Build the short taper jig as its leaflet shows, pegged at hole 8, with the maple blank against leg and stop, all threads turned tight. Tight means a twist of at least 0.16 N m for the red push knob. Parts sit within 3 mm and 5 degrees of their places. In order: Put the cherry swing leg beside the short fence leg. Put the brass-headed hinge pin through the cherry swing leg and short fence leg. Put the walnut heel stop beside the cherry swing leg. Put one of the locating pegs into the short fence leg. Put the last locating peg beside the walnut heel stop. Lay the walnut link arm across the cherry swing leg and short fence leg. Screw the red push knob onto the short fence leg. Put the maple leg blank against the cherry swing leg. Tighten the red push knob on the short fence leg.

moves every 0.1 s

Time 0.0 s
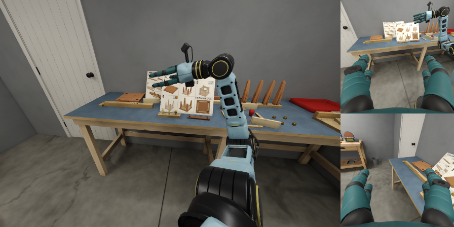C528 R493522373416522550550492586112t519434631i519566631m481566631r481434631e567579330 L406533257533525591594503465112t519566631i519434631m481434631r481566631e399583167 E441528

R501499499 L501500499
R501498499 L501498499
R500494499e500494500 L501494499e500494500
R500487498e500488500 L500488499e500488500
R500480498e500481500 L500481498e500481500
R501474498e500475501 L500474498e500475501
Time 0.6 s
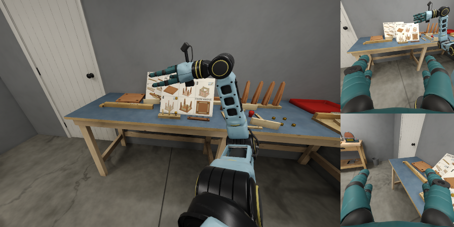C528 R493521373416522550550492586112t519434631i519566631m481566631r481434631e567579330 L406532257533525591594503465112t519566631i519434631m481434631r481566631e399583167 E441528

R501467499e499469502 L501467498e498470502
R501466499e499467502 L501466499e498468502
R501467499e500469501 L501468499e499470501
R500470499e500470500 L500470499e500471501
R500469498e500470500 L500469498e500470501
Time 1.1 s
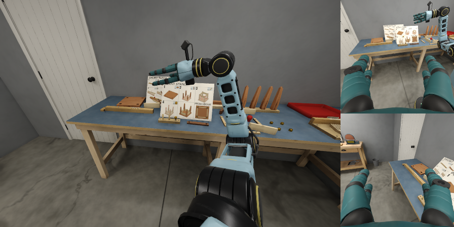C528 R494520373416522550550492586112t519434631i519566631m481566631r481434631e567577331 L406531257533525591594503465112t519566631i519434631m481434631r481566631e398582167 E441528

R500468498e500469500 L500469498e500470500
R501468498e500469500 L501468499e500469500
R501468499e500469500 L501469499e500469500
R501469499e500470500 L501469499e500470500
R501470499e500470500 L501470498e500471500
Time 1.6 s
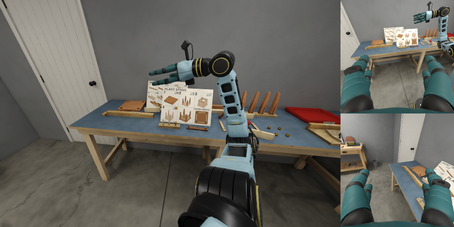C528 R494520373416522550550492586112t519434631i519566631m481566631r481434631e566577331 L406531257533525591594503465112t519566631i519434631m481434631r481566631e398582167 E441528

R500472498e500472500 L500472498e500472500
R500472498e500473500 L500472498e500473500
R500473498e500473500 L500473499e500473500
R501472499e500473500 L501472499e500473500
R501472499e500473500 L501473499e500473500
